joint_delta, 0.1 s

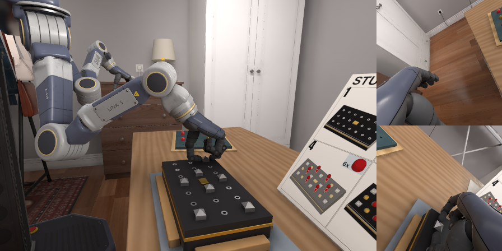R joints 80 29 -32 94 32 -83 -22, 408 -543 48, 0 0 -100, 95 -31 0, 11, tips 17 28 107, 19 63 108, 7 45 62, -10 42 56, -22 42 51. L joints -58 59 65 134 -45 -108 -47, 402 175 194, 0 -1 -100, -100 0 0, 96, tips 15 12 123, 21 -106 124, 4 -106 125, -13 -107 122, -28 -104 102. Torso joints 454. Base. Camera 108 -942 248, 51 83 -21, 85 -52 0

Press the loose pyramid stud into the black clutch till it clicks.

R500500500500500500500499t500499499i499502500m500498507r500498506l501498505 B500500500
